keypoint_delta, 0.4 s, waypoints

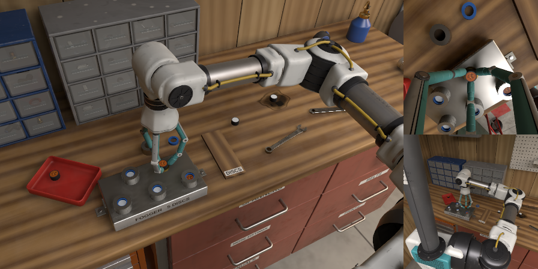R -72 672 545, 0 100 0, 76 0 -65, 21, tips 0 -17 200, 15 9 200, -15 9 200. Camera 725, 3 72 69, 100 -4 0

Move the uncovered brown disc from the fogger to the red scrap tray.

R499497499514500490488500512t500508497i489493495m512493495
